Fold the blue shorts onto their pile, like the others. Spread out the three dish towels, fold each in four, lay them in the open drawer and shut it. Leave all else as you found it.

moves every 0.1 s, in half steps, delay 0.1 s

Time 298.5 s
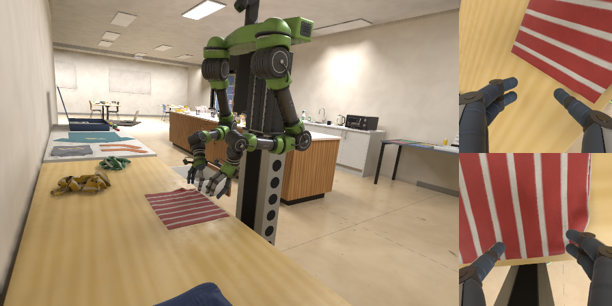C512 R464606558487599494447498585089t500446646i512552646m488552647e501539652 L489592496454585474544547577053t500536645i512466647m488465647e580539542

R492472509496500507500t500503500i500497500m500497500 L432466489530458503500t500501500m500499500
R493472510496500507500t500503500i500496500 L433466490530458503500
R493472510496500507500t500510500i500492500m500492500 L432466489530460506500t500501500i500499500m500499500
R493474507496500507500t500502500i500498500m500499500 L432468492529458507500
R493476507495500506500t500510500i500492500m500492500 L430472496524458509500
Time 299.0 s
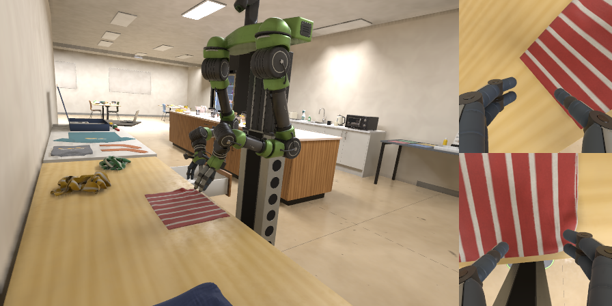C512 R462600560482598491447498585075t500454645i512546647m488547647e504537656 L476585494459589479519531593055t500536645i512464647m488465647e567547534

R495478506495500506500t500501500i500499500m500498500 L428478502522456512500
R496480504495500506500t500502500i500497500m500497500 L424480506519456512500t500501500m500499500
R499480501496500507500m500498500 L424484509519456515500
R499482501t500502500i500497500m500496500 L423484510516454515500
R499482501497500506500t500506500i500496500 L424484512518454516500
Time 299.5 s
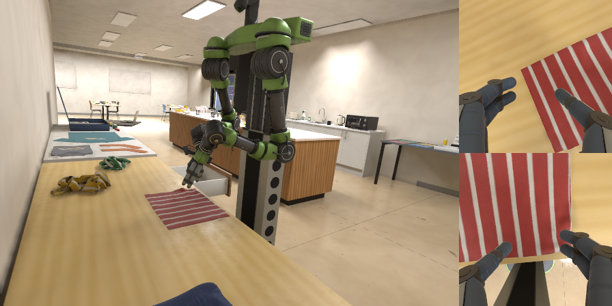C512 R461597561478597488447498585069t500457645i512543647m488543647e505535657 L463582495459589479491519598056t500537645i512464647m488464647e562549529

R499480501497500506500t500503500 L424482512516454515500i500499500m500499500
R497480503496500507500t500505500i500496500m500496500 L425484510518454516500
R497482503496498507500t500511498i500490499m500490499 L425484510516456515500
R499484501t500502500i500499500m500499500 L437486510515462514500
R499488501496500504500t500498500i500501500m500499500 L449488508512470511500
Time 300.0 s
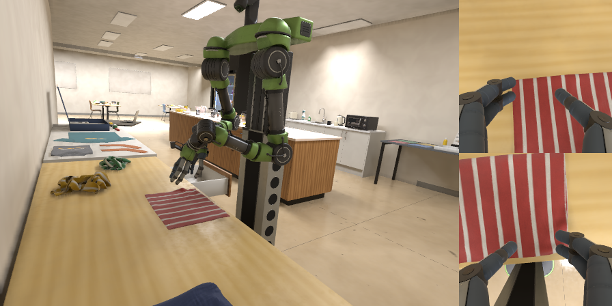C512 R461593561474596486447498585051t500467645i512535646m488535646e505534660 L448579497457587476460506591056t500537645i512464647m488463647e558551523

R500492500t500495501m500502500 L469492504507480507500
Ri500501500
hold
hold
hold
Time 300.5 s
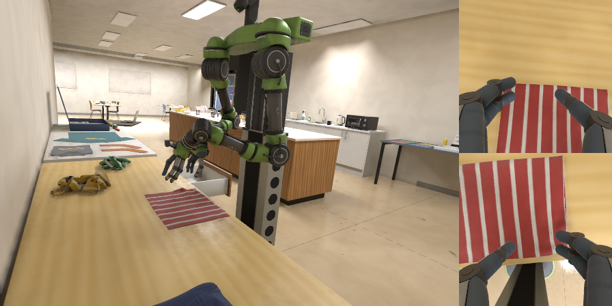C512 R460592561473595485447498585058t500462646i512537646m488537646e505533662 L442577498457587474449500586056t500537645i512464647m488463647e555552521

hold
hold
L500500500
R501500499
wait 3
L497510506501500499500t500503500i500497500m500497500
L493520513505500494500t500504500i500496500m500496500
L488536522508498488500t500507500i500493500m500494500
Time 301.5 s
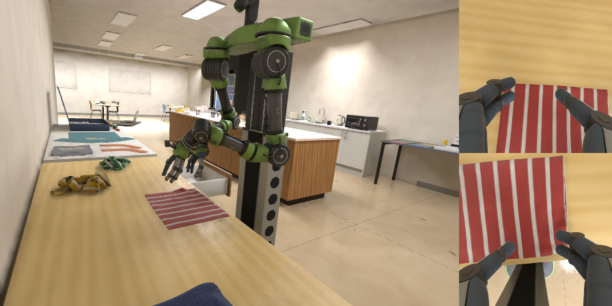C512 R460592561473595485447498585058t500462646i512537646m488537646e504533662 L442578498457587475449500586059t500539645i512462647m488462647e555552521

L484548529509498484500t500504500i500496500m500497500
L480556533512498481500t500508500i500492500m500492500
L478560536512498481500t500504500i500496500m500496500
L478560536513498480500t500509500i500491500m500491500
L478560536513498480500t500503500i500497500m500496500
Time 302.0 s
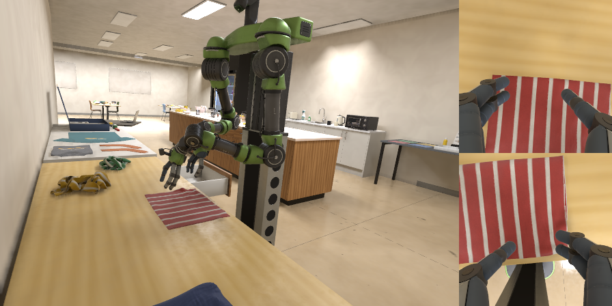C512 R460592561473595485447498585058t500462646i512537646m488537646e504533662 L438589505469593481448500586078t500548645i512453647m488453647e548553518

L478560536513498480500t500509500i500491500m500490500
L480560536513498480500t500504500i500496500m500496500
L482560532512498481500t500510500i500489500m500490500
L486558528513498480500t500504500i500496500m500496500
L485556522513498480500t500510500i500490499m500490499
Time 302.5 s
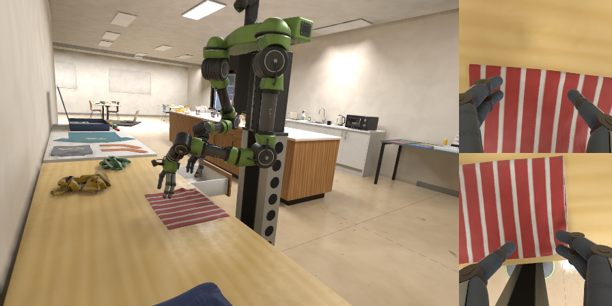C512 R460592561473595485447498585058t500462646i512537646m488537646e504533662 L435600511481597488447501585098t500558645i512443647m488443647e540553516

L489554517513498480500t500504500i500496499m500496499
L491554516512500481500t500510500i500489500m500489500
L492554514512500481500t500504500i500496500m500496500
L493550513511500483500t500508500i500492500m500492500
L493544510509500487500
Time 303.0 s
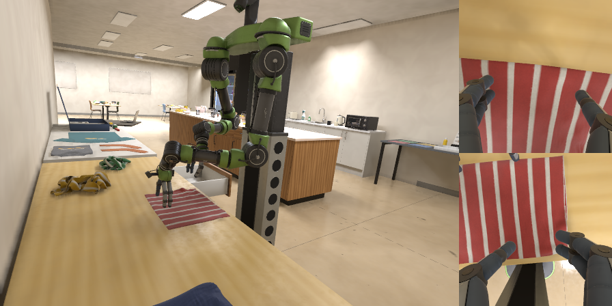C512 R460592561473595485447498585058t500462646i512537646m488537646e504533662 L433611515495600496447501585118t500568646i512433647m488433647e531553515

L497536506505500491500
L500530503
R503498500 L500522500
L500516500
hold
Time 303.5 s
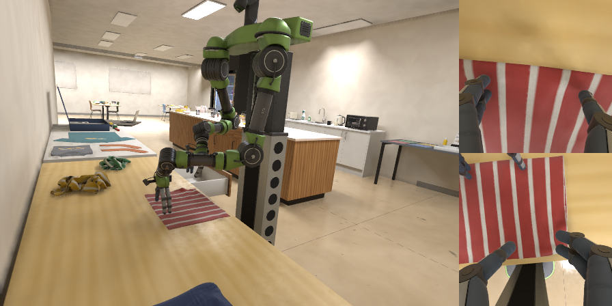C512 R460592561473595485447499585058t500462646i512537646m488537646e504533662 L432619516500600499447501585126t500573645i512428646m488428647e526552514

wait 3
L503500500
hold
L506500500
hold
hold
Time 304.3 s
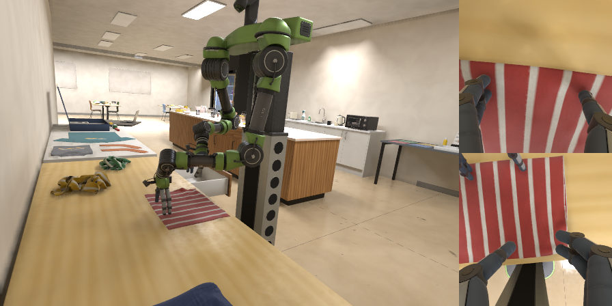C512 R460592561473595485447499585058t500462646i512537646m488537646e504533662 L433619516500600499447501585126t500573645i512428646m488428647e526552514

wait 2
L496500496
L488500492
L484498488
L484498488
L484498488
